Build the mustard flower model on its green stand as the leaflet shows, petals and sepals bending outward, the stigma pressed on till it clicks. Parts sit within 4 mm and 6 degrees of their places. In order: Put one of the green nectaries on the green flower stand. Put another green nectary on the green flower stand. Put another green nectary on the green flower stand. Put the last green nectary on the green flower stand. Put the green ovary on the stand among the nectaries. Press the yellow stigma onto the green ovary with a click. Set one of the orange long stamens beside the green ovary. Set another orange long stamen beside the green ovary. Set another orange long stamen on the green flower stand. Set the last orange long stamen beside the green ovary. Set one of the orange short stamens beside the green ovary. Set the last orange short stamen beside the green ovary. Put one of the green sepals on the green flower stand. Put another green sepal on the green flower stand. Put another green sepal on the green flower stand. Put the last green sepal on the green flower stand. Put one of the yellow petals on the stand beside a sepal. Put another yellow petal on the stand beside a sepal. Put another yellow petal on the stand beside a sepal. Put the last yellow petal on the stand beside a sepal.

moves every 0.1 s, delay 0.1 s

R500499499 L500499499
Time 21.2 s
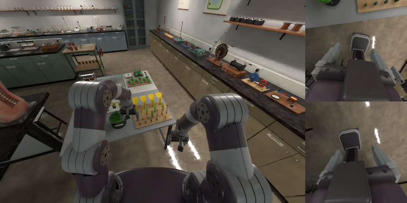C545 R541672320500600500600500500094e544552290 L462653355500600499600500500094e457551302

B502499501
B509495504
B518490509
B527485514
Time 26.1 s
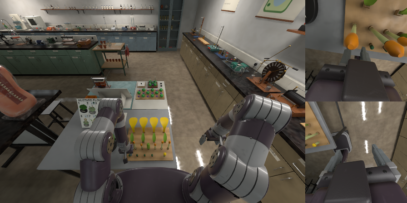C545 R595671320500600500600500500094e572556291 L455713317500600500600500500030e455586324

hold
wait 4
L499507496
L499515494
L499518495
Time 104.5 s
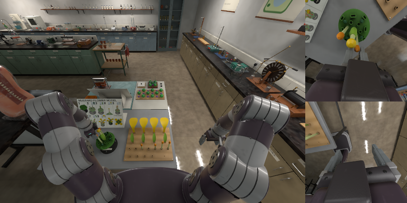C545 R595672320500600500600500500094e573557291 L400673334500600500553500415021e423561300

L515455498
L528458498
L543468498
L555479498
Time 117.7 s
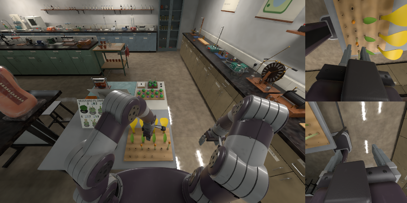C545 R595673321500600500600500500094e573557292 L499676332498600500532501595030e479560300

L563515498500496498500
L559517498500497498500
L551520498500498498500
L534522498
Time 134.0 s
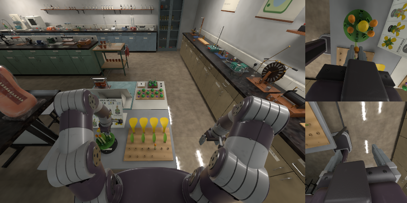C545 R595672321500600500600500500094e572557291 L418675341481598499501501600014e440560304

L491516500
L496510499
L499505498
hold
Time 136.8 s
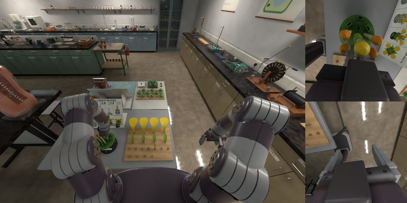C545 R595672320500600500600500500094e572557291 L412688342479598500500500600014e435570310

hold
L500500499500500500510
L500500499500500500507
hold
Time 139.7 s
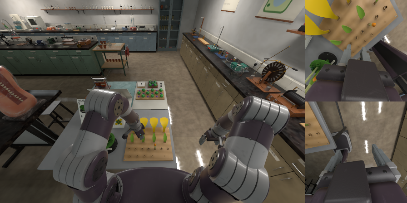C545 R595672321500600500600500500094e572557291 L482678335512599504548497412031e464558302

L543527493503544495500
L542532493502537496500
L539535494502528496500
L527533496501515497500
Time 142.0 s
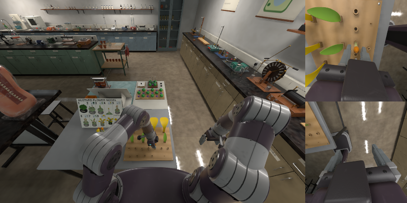C545 R595671320500600500600500500094e571556290 L505708332520598496483499402031e481587311

hold
hold
L499499499500500500480
hold
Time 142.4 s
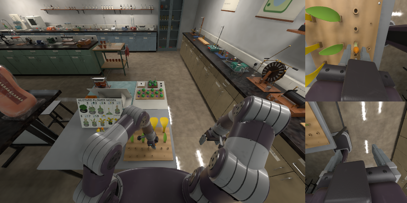C545 R595672320500600500600500500094e571556290 L505709332520598496483499402031e481588312

hold
hold
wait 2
L499497500501500500490
L499494499
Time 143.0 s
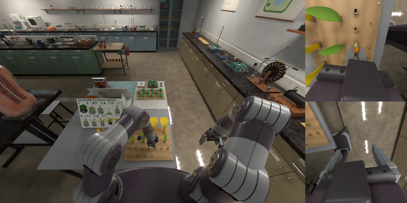C545 R595672320500600500600500500094e571556290 L505709332520598496483499402015e481587312

L499489499
L499484499
L498471499
L494458498
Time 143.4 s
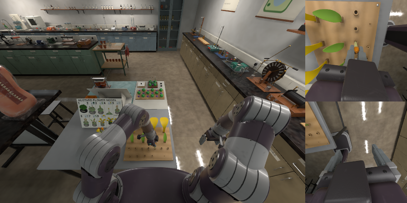C545 R595672320500600500600500500094e571556290 L505703332520598497483500402015e481584310

L482448496499499500500
L469445494499498500500
L457450492499497500500
L448458491499496501500
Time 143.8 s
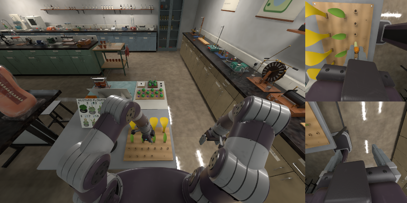C545 R595672320500600500600500500094e571556290 L493679330521598498486501401015e469561300

L442466491499496501500
L438472492499496501500
L436477492499496501500
L435481492499496502500
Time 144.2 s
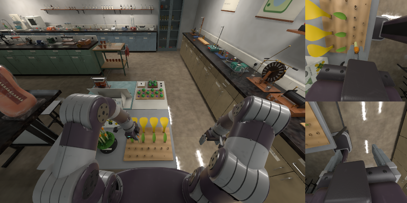C545 R595671321500600500600500500094e572556290 L468666328522598499492501400015e454552289

L433485493499497502500
L432489493499497502500
L432492495499496502500
L432495496499496501500
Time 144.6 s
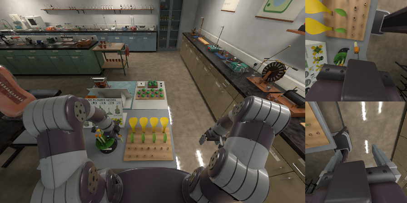C545 R595671321500600500600500500094e572556290 L444661326522598500496501400015e445550285

L431498497
L431501499499499502500
L431507502500499502500
L433511506
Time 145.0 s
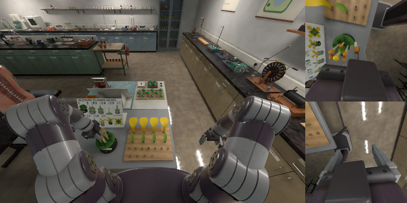C545 R595671321500600500600500500094e572556290 L415660326522598500500500400015e432552287

L442518511
L454523517
L475528524
L493529527
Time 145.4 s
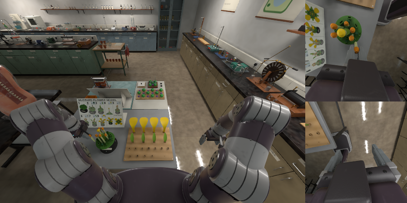C545 R595671321500600500600500500094e572556290 L393669332522598500500500400015e417563294

L507527525
L513522519
L511516510
L506511502
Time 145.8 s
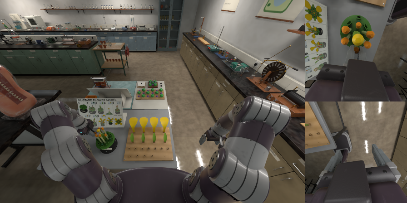C545 R595671320500600500600500500094e572556290 L395680341521598500500500400015e414573303

L502506499500500500500
hold
hold
hold
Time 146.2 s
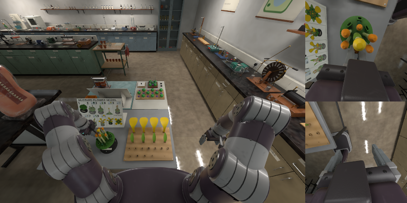C545 R595671320500600500600500500094e572556290 L396682342521598500500500400015e414575305

hold
L501499499
hold
L501499499
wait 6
L500501500
L500502500
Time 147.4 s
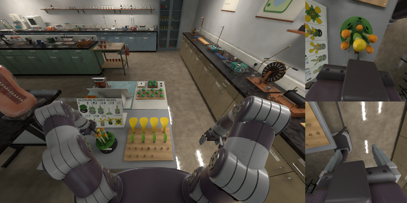C545 R595671320500600500600500500094e572556290 L396682342521598500500500400015e414575305

L501504499
L501504499
L500504499
L500504499
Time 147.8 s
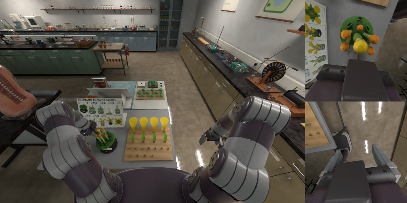C545 R595671320500600500600500500094e572556290 L397684342521598500500500400015e414576305

L500504499
L500505499
L501505499
L501503499
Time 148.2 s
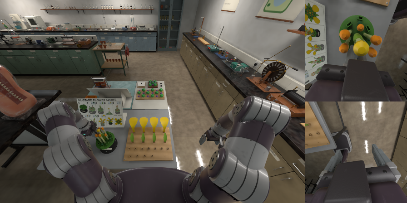C545 R595671320500600500600500500094e572556290 L396686342521598500500500400015e413578306

hold
hold
L500500499500500500510
L500500499500500500507
hold
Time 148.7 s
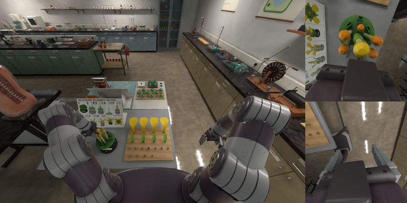C545 R595671321500600500600500500094e572556290 L396687342521598500500500400025e413578306

hold
hold
hold
hold
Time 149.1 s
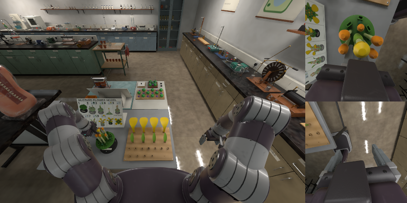C545 R595671320500600500600500500094e572556290 L396687342521598500500500400022e413578306

hold
L498487499
L495473499
L494456499501500500500
L495445500
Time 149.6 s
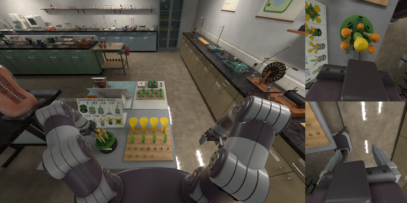C545 R595671320500600500600500500094e572556290 L395680342521598500500500400022e415572303

L503445500
L514454502498499499500
L527471503497497499500
L538488505495492500509
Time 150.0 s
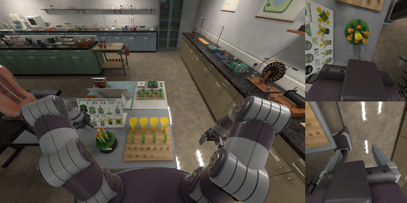C545 R595671321500600500600500500094e572556291 L398659343520598500501500400022e422561299

L548506505492481502500
L555519505489470504515
L556529505487461506500
L553534505488457508505
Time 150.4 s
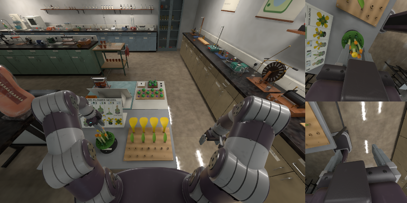C545 R595671321500600500600500500094e572556290 L416661345517598494527490404041e430560301

L550538504489455509500
L547541503491454510500
L545544503493455512500
L544546503495457512500
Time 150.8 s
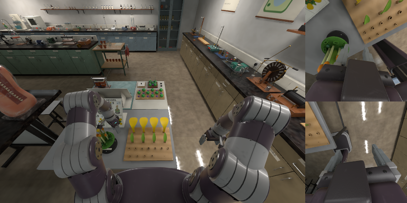C545 R595671320500600500600500500094e572556290 L437677347509599486581485444046e441567312

L541549503497463510500
L535549503499471508500
L523543502500484505500
L511534501
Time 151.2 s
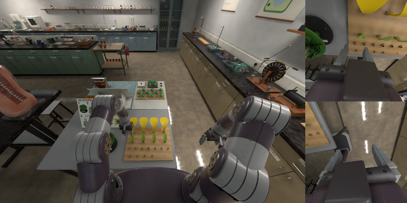C545 R595671320500600500600500500094e571556290 L454698348501598483600498495046e453582322

L504523500501499500500
L501513499
L500506499
hold
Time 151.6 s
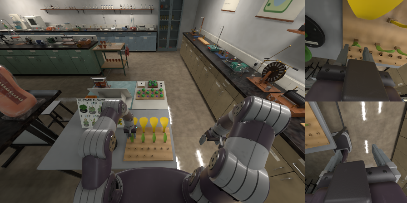C545 R595671320500600500600500500094e572556290 L457709348500598482600500500046e456590326

hold
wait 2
L499499499
L498499499
hold
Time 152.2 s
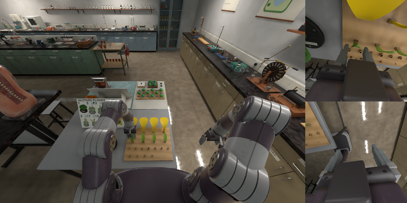C545 R595671320500600500600500500094e572556290 L457709349500599483600500500046e456591326

hold
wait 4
L499508499
L499516499
L500514499
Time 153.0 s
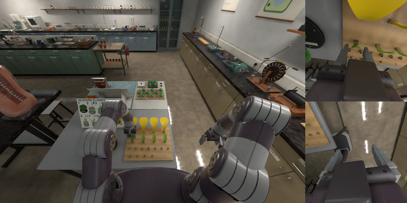C545 R595671320500600500600500500094e572556290 L457711349500599483600500500046e455592327

L500508500
L500503500
hold
hold
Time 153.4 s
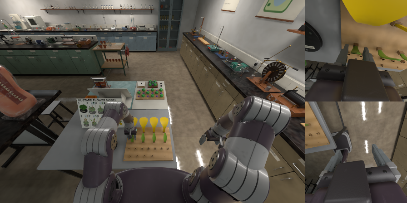C545 R595671320500600500600500500094e572556290 L457715349500599483600500500046e455596328

L499499499500500500460
L499500499500500500460
L499500499500500500460
L500500499500500500490
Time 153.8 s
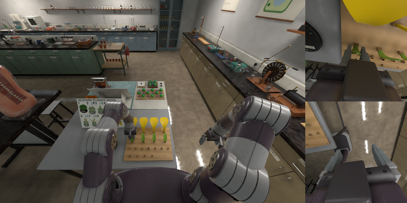C545 R595671320500600500600500500094e572556290 L457715349500599483600500500029e455596328

L500500499500500500490
L500500499500500500490
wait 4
L500497499
L500495499
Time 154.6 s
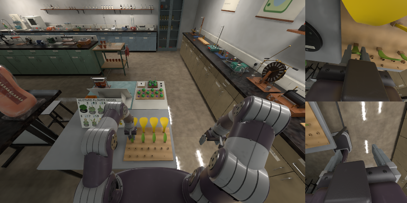C545 R595671320500600500600500500094e572556290 L457715349499598483600501500029e456596328

L499492499
L499489499
L500483499
L499477499
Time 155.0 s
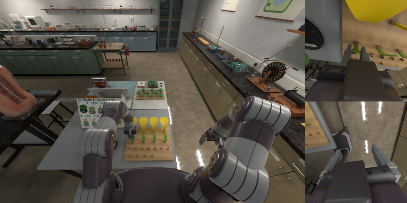C545 R595671320500600500600500500094e572556290 L457711349500599483600500500029e455593327

L492472500
L483468503
L469467507501500500500
L455468509
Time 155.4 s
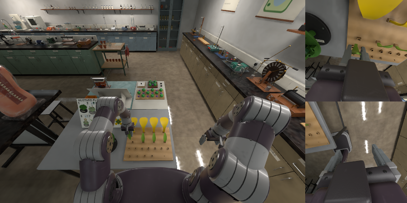C545 R595672320500600500600500500094e571556290 L452699350500599484600500500029e453584324

L446472510
L443476512
L442480512501500501500
L442484512
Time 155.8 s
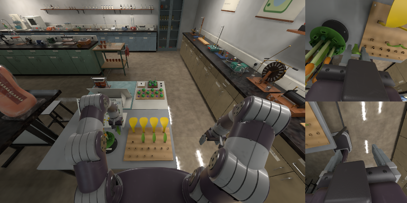C545 R595671320500600500600500500094e572556290 L430688355501599484600499500029e441578320

L444489511
L449494510501500501500
L463502507
L478508503
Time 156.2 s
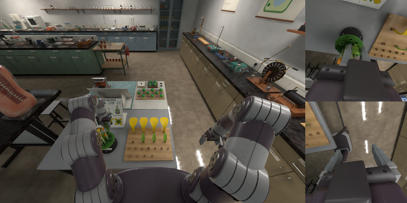C545 R595671320500600500600500500094e572556290 L408684360501599486600499500029e428580320

L490510501
L497508500
L500504499
hold
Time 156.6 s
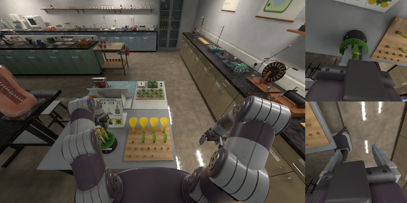C545 R595671320500600500600500500094e572556290 L404688361500599486600500500029e425585321

L500500499
hold
hold
hold
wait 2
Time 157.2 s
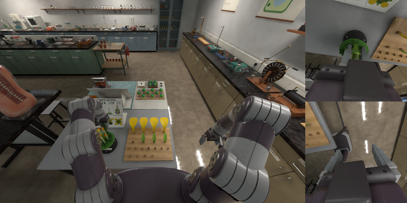C545 R595671320500600500600500500094e572556290 L404688361500599486600500500029e425585321

hold
hold
L501499499
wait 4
L500500499499500501500
L500502499
L501504499
